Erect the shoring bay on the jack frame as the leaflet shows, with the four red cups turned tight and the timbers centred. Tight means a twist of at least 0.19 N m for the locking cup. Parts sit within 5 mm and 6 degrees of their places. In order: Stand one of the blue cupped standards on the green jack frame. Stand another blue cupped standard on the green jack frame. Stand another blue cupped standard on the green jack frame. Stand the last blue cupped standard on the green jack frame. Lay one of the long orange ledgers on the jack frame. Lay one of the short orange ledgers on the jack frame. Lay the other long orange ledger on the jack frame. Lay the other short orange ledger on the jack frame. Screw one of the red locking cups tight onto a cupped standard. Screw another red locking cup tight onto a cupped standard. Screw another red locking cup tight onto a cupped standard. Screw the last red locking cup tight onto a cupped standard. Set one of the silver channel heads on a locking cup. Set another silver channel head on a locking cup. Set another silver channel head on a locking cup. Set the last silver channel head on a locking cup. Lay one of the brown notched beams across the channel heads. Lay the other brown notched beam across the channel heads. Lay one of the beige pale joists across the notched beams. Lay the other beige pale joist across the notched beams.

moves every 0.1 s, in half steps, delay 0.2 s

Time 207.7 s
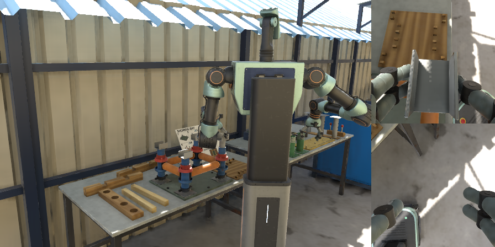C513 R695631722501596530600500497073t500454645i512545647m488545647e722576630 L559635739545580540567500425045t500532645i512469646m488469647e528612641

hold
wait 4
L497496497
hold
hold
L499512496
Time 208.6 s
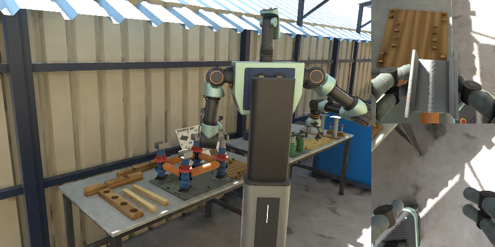C513 R695631722501596530600500497073t500454645i512545647m488545647e722576630 L560637739545580540567500425045t500532645i512469646m488469647e528612640

L499526496
L499534498
L498532499502500501500t500477493i500519495m500519495
L499528498t500492499i500506499m500507499
L499516496t500501500i500499500m500499500
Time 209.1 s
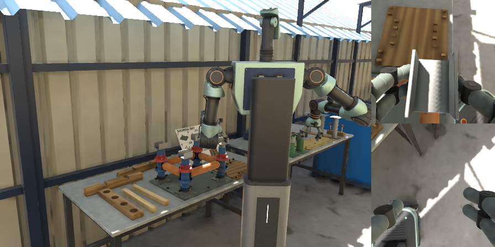C513 R695631722501596530600500497073t500454645i512545647m488545647e722576630 L560642739545580540567500425045t500532645i512469646m488469647e529612638

L499506496t500502500i500498500m500498500
Lt500503500i500497500m500497500
Lt500503500i500497500m500497500
Li500497500m500497500
Lm500497500
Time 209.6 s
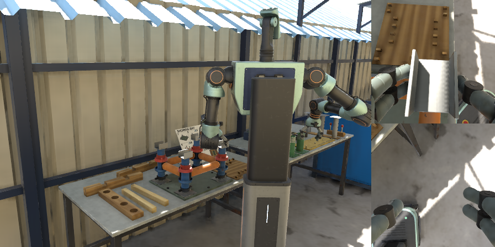C513 R695631722501596530600500497073t500454645i512545647m488545647e722576630 L560646739544580540567501425051t500535645i512466647m488466647e529612637

Lt500501500
Lt500501500m500499500
L496500499
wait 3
L499482498t500505500i500495500m500496500
L499464498
